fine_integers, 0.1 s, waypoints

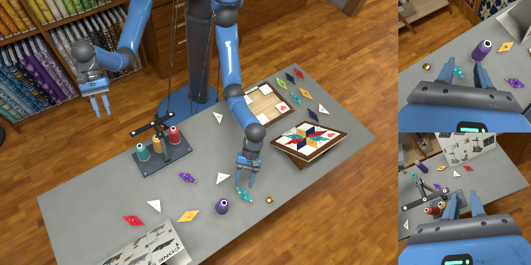R 744 -4 1224, 53 49 -69, 68 -74 -1, 28. L 708 578 1030, 66 16 -73, 20 -98 -3, 46. Base. Camera 1051 524 2005, -43 -19 -88, -42 91 1
74386,-408,122423,-24685,-9573,-10553,2792,70816,57812,102954,-28164,-2678,-11024,4579,0,0,0

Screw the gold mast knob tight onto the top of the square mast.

75648,-3782,122791,-24995,-9086,-10682,2792,68992,66460,98685,-27587,-4037,-11272,4579,-50,34,-8
